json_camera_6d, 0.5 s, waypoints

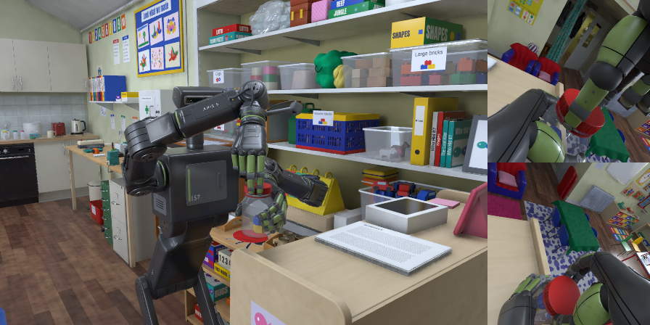R 30 51 862, 0 98 18, -11 18 -98, 52, tips 13 13 124, 23 81 125, 6 79 125, -10 43 56, -22 42 51. L 21 117 856, -58 47 -67, -79 -10 61, 50, tips 15 -10 123, 20 -74 125, 4 -76 125, -13 -80 121, -28 -83 109. Camera 367, -1 -99 -17
{"right": {"position": [0.030, 0.051, 0.862], "rotation": [0.994, 0.017, -0.111, -0.112, 0.182, -0.977], "gripper": 0.052, "thumb": [0.013, 0.013, 0.124], "index": [0.023, 0.081, 0.125], "middle": [0.006, 0.079, 0.125], "ring": [-0.010, 0.043, 0.056], "little": [-0.022, 0.042, 0.051]}, "left": {"position": [0.021, 0.117, 0.856], "rotation": [-0.219, -0.878, -0.425, -0.786, -0.099, 0.611], "gripper": 0.050, "thumb": [0.015, -0.010, 0.123], "index": [0.020, -0.074, 0.125], "middle": [0.004, -0.076, 0.125], "ring": [-0.013, -0.080, 0.121], "little": [-0.028, -0.083, 0.109]}}

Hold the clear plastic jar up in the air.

{"right": {"position": [0.032, 0.051, 0.861], "rotation": [0.782, 0.104, -0.615, -0.624, 0.138, -0.769], "gripper": 0.038, "thumb": [0.014, 0.017, 0.124], "index": [0.023, 0.079, 0.125], "middle": [0.006, 0.078, 0.125], "ring": [-0.010, 0.042, 0.057], "little": [-0.022, 0.042, 0.051]}, "left": {"position": [0.020, 0.115, 0.857], "rotation": [-0.221, -0.878, -0.425, -0.794, -0.091, 0.601], "gripper": 0.036, "thumb": [0.016, -0.039, 0.119], "index": [0.020, -0.056, 0.121], "middle": [0.004, -0.065, 0.122], "ring": [-0.012, -0.075, 0.121], "little": [-0.028, -0.082, 0.109]}}
